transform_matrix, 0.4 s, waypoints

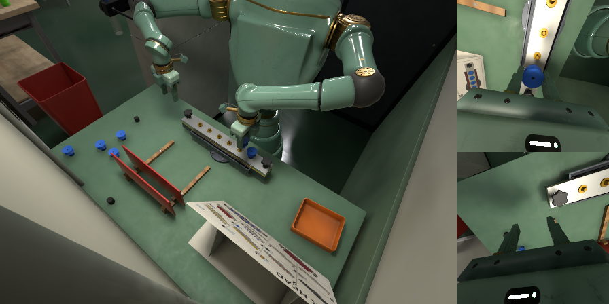R 372 -305 1030, 1 0 -100, 22 98 0, 56. L 423 60 1002, 1 0 -100, -99 17 -1, 36. Base. Camera 910 245 1657, -52 -26 -81, -48 88 2
right matrix: -0.976 0.219 0.006 0.372 0.219 0.976 -0.003 -0.305 -0.007 -0.002 -1.000 1.030; gripper: 0.056
left matrix: -0.171 -0.985 0.008 0.423 -0.985 0.171 0.001 0.060 -0.002 -0.008 -1.000 1.002; gripper: 0.036
base: 0.000 0.000 0.000

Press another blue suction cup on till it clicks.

right matrix: -0.976 0.219 0.007 0.372 0.219 0.976 -0.004 -0.305 -0.007 -0.002 -1.000 1.030
left matrix: -0.170 -0.985 0.003 0.412 -0.985 0.170 0.000 0.057 0.000 -0.003 -1.000 0.982; gripper: 0.026
